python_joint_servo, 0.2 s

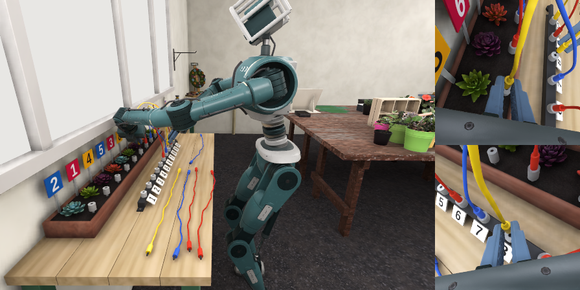R joints 70 61 -100 113 48 -26 27, 478 -163 81, 50 50 -71, 71 -71 1, 11. L joints 72 12 -79 48 113 -60 -69, 597 -31 122, 1 -71 -71, -100 0 -1, 11. Torso joints 430. Base. Camera 241 1014 466, -2 -94 -33, -100 2 1
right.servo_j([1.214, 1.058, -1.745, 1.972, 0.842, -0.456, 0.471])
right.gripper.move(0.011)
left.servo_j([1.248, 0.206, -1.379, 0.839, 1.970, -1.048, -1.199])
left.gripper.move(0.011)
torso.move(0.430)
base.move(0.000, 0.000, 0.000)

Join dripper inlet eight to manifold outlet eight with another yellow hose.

right.servo_j([1.211, 1.058, -1.744, 1.972, 0.837, -0.456, 0.473])
right.gripper.move(0.000)
left.servo_j([1.246, 0.206, -1.379, 0.839, 1.969, -1.046, -1.199])
left.gripper.move(0.000)
